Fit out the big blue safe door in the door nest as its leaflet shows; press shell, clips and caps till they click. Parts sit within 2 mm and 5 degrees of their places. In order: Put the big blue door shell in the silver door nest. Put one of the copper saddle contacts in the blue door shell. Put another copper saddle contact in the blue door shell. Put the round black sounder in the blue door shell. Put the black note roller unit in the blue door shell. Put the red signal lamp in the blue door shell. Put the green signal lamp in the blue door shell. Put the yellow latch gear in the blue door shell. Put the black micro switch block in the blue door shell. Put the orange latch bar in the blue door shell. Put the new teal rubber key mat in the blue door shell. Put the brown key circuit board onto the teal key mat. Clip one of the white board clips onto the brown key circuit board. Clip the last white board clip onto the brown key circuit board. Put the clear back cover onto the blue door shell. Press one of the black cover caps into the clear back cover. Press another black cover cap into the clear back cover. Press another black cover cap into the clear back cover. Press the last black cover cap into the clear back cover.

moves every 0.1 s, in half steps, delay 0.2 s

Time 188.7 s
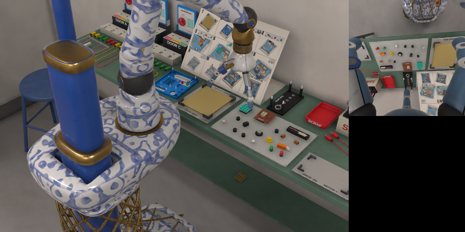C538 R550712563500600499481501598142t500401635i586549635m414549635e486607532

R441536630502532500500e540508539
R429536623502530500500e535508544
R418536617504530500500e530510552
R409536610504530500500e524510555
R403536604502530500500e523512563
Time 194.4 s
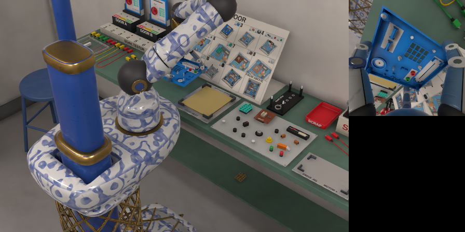C538 R507741640500600501561499579142t500416645i575543644m424543643e534644574

R602502419498506500500i474489508e519502402
R596508422498506500500e516510411
R584520433500506500500
R567528447500506498500
R540534468498506498500t499514504i475489507m526489508
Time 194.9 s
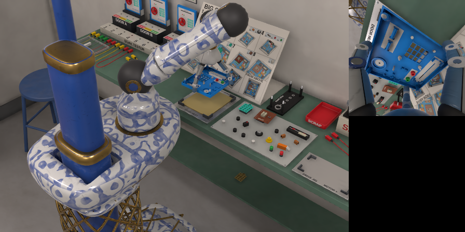C538 R532741619500600500566500575142t500416645i574543644m424543643e539643549

R520532484
R507520495
hold
R500500500
hold
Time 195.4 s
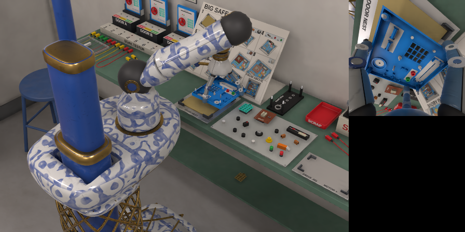C538 R540748613500600500568500573142t500416645i575543644m424543643e541647543

R498500500
R486502500
R473506503
R466508502
R464510502
R464512502t499514504i474490507m527489508
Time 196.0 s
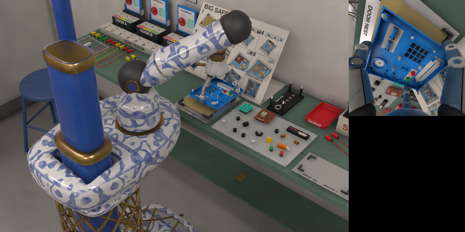C538 R536750614500600500568500573142t500416645i575543644m424543643e541646544

R468516502500498502500t499514504
R478518501t499514504
R490518499t499514504m527489508
R496514500t499514504
R498512500t498514504
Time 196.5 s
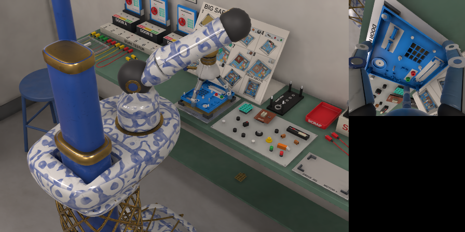C538 R529754614500600500568500574142t500417645i575543644m424543643e541646547

R500512500t498513504
R500510500t498513504
Rt498513504m527490508
Rt498513504
Rt498513504
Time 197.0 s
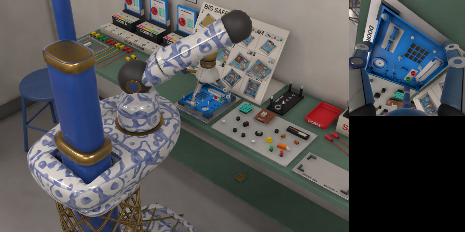C538 R528757614500600500568500573142t500417645i575544644m424543643e542648549

Rt498513504i475490507
R500500500t498517505i469487508m534486509
R500506500t499530506i453478507m550476507
R500510500t499532506i450476506m553475506
R500514500t499532506i449476506m554475506
R500516500500500500500t499532506m555475506
R500516502i449470505m549472506
Rt500533505
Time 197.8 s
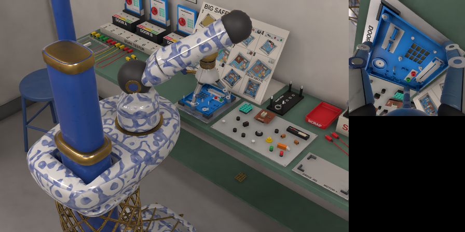C538 R528757614500600500568500574142t500418646i574543644m424543643e543649549

R500516502
R502516502
R502516502
R502516502
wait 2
R502502502t500516504i475488506m525488507
R504502502t500499500i500500501m500500501
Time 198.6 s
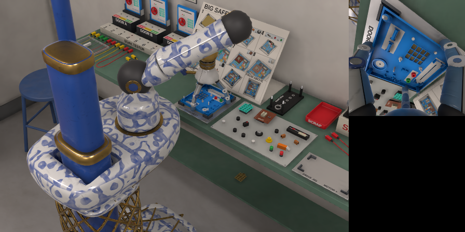C538 R528758614500600499568500574142t500419645i573537645m423538643e543649550

Ri501501500m499501499
Rt500499500m499502499
R502502500t500500501i500501500m499502498
R502500500t500499501i501502500m499502499
R500494500t500492495i506508495m493508493
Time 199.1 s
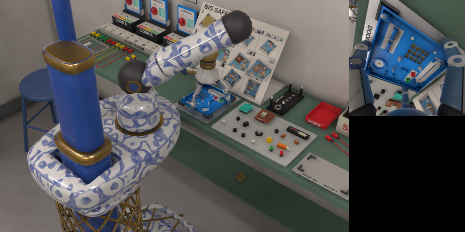C538 R528758614500600500568500574142t500415644i576537645m421539642e543649549

R500486500t500486490i511511490m487512490
R500468500t500484487i511511489m485513488
R500450500502500500500t500491493i507507493m491508493
R500444500t500497498m498503498
R500450500t500501501m502500501
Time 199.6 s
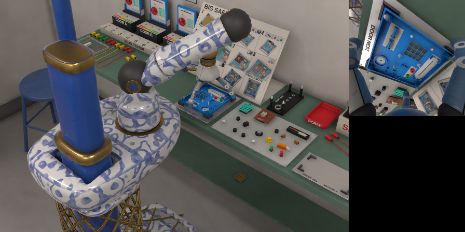C538 R529753614500600500568500574142t500399634i587549636m408552632e542647548

R500470500m504499502
R500488500m505498503
Rm504498502
hold
Rm501499501
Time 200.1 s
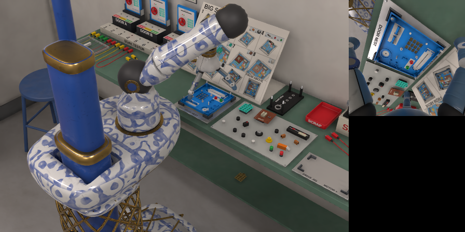C538 R528745614500600501568499574142t500399634i588551634m411552633e538642544

Ri499500500
hold
R498500500
hold
Ri501500500
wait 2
Rt500501501i499500501m501500501
Rt500505504i495497504m505497504
Rt500512509i489494509m511494509
Rt500516511i486492511m514492511
Rt500514509i487493509m513493509
hold
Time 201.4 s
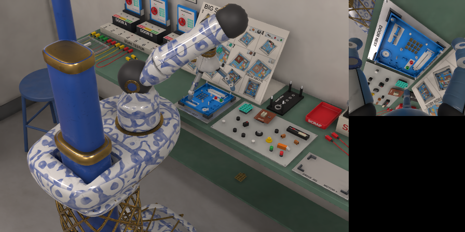C538 R528745614500600501568499574142t500404638i584548638m416548638e538642544

hold
Rt500501500
hold
R504500496t500505499i495497500m505497500
R513500489t500511500i490494500m510494500
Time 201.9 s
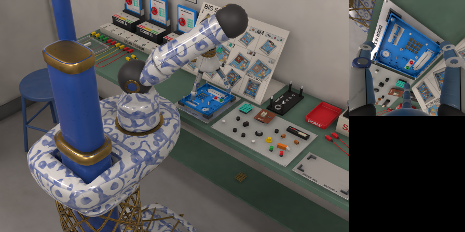C538 R528745614500600501568499574142t500418647i571541646m429541646e538642544

R529502477498496500500t500512500i490494500m510494500
R545502461498490500500t500510500i491494500m509494500
R556502452500480500500t500507500i490494500m509494500
R563500447500472500500t500505500i490494500m510494500
R567502445500468500500t500505500i490494500m510495500
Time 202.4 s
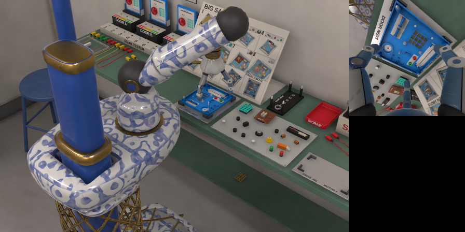C538 R534745609500600500565500576122t500431647i560535647m440535647e539642539

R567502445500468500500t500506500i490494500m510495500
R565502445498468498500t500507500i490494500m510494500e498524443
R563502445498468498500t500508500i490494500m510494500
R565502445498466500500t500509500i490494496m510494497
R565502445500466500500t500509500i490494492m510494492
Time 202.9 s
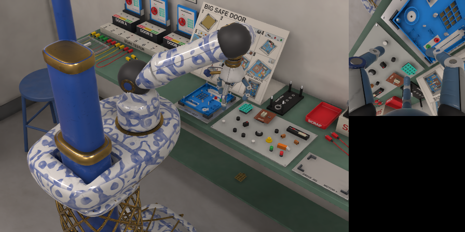C538 R550745595499600501542500591094t500440647i545526647m454527647e538647523

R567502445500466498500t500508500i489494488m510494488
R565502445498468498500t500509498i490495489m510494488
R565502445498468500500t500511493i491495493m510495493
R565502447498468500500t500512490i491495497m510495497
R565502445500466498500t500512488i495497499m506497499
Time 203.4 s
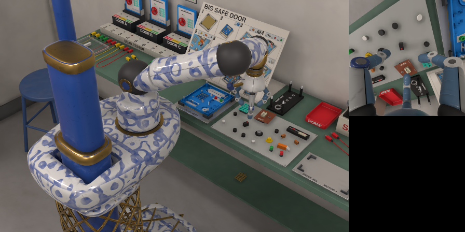C538 R569746580499600501510500599056t500455646i527516634m472516634e537655510

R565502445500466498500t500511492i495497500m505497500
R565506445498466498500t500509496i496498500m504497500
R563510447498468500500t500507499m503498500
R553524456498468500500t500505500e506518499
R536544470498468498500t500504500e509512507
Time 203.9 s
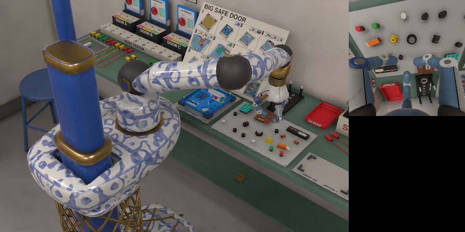C538 R584747567499600501483499599033t500472633i520511633m481512633e537660506

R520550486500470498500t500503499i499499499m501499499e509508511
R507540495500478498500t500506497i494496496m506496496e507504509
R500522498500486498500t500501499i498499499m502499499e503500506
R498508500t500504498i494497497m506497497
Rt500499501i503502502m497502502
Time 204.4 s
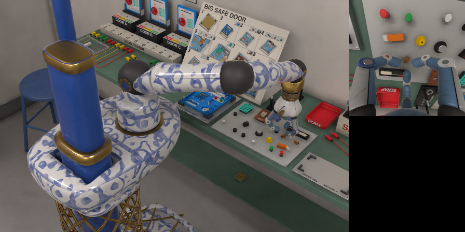C538 R593756559499600500458499591024t500479632i517510632m483509632e539664507

hold
hold
R504508504498506500500t500500501
R505514509498512500500i500500501
R503516506
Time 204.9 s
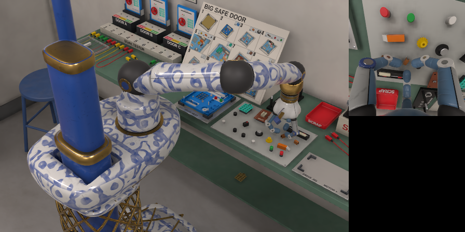C538 R593757559500600500455499589023t500480632i517510632m483510632e539664507

R500514502
hold
R500502500
hold
hold
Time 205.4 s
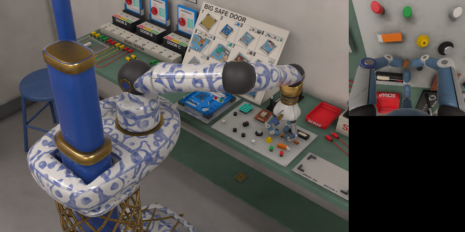C538 R593761561500600500460500592024t500480633i517510633m483510632e541666509

Rt500505500i495497500m504498500
hold
Rt500505500m504498500
Rt500504500i495497499m504497500
Rt500504500i495497500m504497500
Rt500504500m504497500
Rt500499500i500499500m504498500
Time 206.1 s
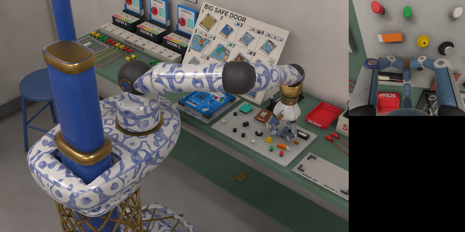C538 R593761560500600500460500592013t500486633i512507633m487508632e541666509

Ri501499499m504498500
Rt500501499i498498498m501500499
Rt500504498i495497497m502499498
Rt500505498i494496497m503498497
Ri495496497m502499498
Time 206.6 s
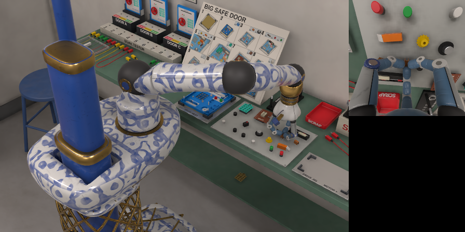C538 R593761561500600500460500592007t500486633i510506633m492505632e541666509

Rt500503498i497496497
hold
Rm502499499
Rt500504498
Ri497495497
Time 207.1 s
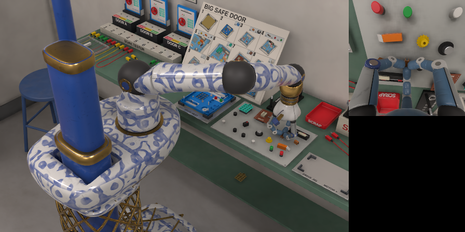C538 R593761560500600500460500592006t500487633i508506633m492505632e541666509

Rt500502499i499497499m501500499
Rt500499500i500499500m500500499
Ri501500500m499500500
Rt500498500i502501500m498501500
Rt500497500i503502500m497502501
Rt500495500i506504500m494503501
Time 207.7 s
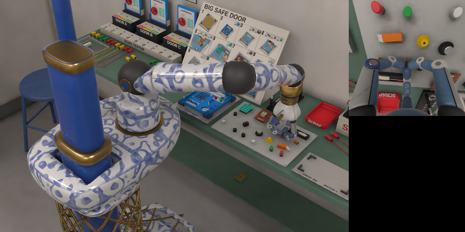C538 R593761561500600500460500592006t500487633i508506633m492505631e541666509

Rt500497500i506503500m494503501
Ri505501500
hold
Rm499501500
hold
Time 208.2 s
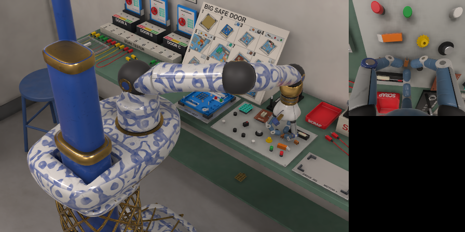C538 R593761560500600500460500592018t500482633i514509633m486508632e541666509

hold
R500492500t500497500i502501500m498501500
R500484500
R500480500m498501500
R500482500502500500500
hold
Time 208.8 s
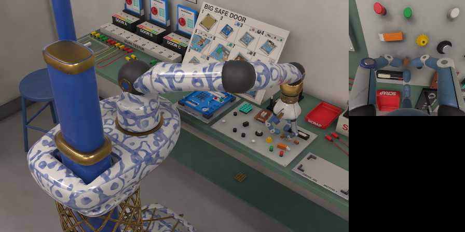C538 R593759560500600500460500592023t500480633i517510633m483510633e540665509

R500500498
R500504500
hold
hold
hold
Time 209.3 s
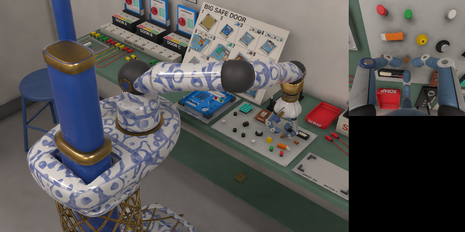C538 R593757560500600500460499592025t500479633i517510633m483510633e540664508

R496506498500470500500t500501500
R492514497500444500500
R494516497500454500500
R498512500e502496504
R500508500
hold
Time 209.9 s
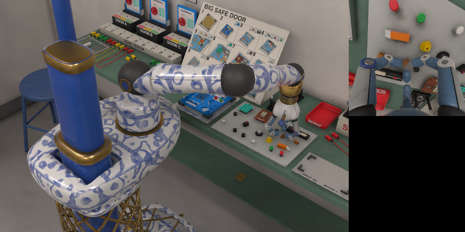C538 R592760560500600500438499578024t500480633i517510633m483510633e540666507

hold
hold
Rt500503500i497498500m502499500
Rt500505500i495497500m504498500
Rt500505500
Rt500505500i495497500m504498500
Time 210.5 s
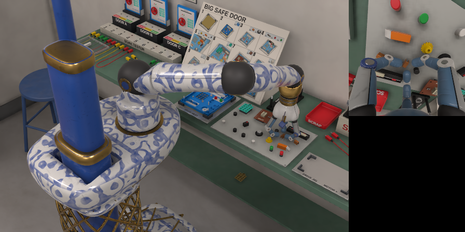C538 R592761560500600500437499577022t500482633i516509633m483510633e540666508

Rt500504500i495497500m504497500
Rt500504500i495497500m504497500
Rt500505500i495497500m504497500
Rt500501499i498499498m501500499
Rt500502498i495497496m504498497
